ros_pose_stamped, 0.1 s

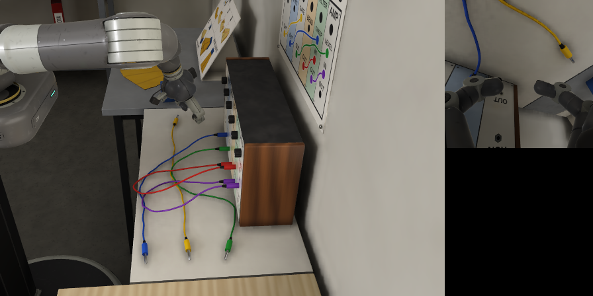R 508 320 95, 26 28 -92, -59 81 8, 42, tips 0 -34 158, 30 125 157, 0 32 160, -30 125 157. Camera 563 -949 835, 3 82 -57, 100 -2 3
pose: {position: {x: 0.5079, y: 0.3203, z: 0.0949}, orientation: {x: -0.296, y: 0.935, z: 0.094, w: 0.169}}
gripper: {position: 0.0423}
thumb: {thumb_x: 0.0000, thumb_y: -0.0340, thumb_z: 0.1578}
index: {index_x: 0.0303, index_y: 0.1246, index_z: 0.1571}
middle: {middle_x: 0.0000, middle_y: 0.0317, middle_z: 0.1600}
ring: {ring_x: -0.0303, ring_y: 0.1245, ring_z: 0.1572}

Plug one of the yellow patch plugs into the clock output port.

pose: {position: {x: 0.4879, y: 0.3416, z: 0.0935}, orientation: {x: -0.403, y: 0.894, z: 0.119, w: 0.155}}
gripper: {position: 0.0420}
thumb: {thumb_x: 0.0000, thumb_y: -0.0336, thumb_z: 0.1576}
index: {index_x: 0.0303, index_y: 0.1246, index_z: 0.1574}
middle: {middle_x: 0.0000, middle_y: 0.0322, middle_z: 0.1598}
ring: {ring_x: -0.0303, ring_y: 0.1248, ring_z: 0.1573}
